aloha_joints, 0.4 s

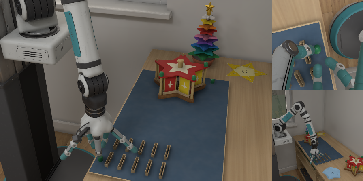R joints 41 39 122 0 19 -154, 376 -277 822, 0 0 -100, -38 93 0, 28, tips 0 -22 146, 110 -35 132, 13 18 147, -13 18 147, -113 -37 129. Torso joints 725. Base. Camera 691 -1012 1561, -21 81 -54, 97 25 0
[0.722, 0.674, 2.137, 0.005, 0.328, -2.684, 0.18, 0.000, -0.022, 0.146, 0.110, -0.035, 0.132, 0.013, 0.018, 0.147, -0.013, 0.018, 0.147, -0.113, -0.037, 0.129, 0.725, 0.000, 0.000, 0.000]

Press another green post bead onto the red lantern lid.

[0.712, 0.713, 2.124, 0.005, 0.302, -2.673, 0.18, 0.000, -0.022, 0.146, 0.114, -0.037, 0.128, 0.013, 0.018, 0.147, -0.013, 0.018, 0.146, -0.113, -0.037, 0.129, 0.725, 0.000, 0.000, 0.000]
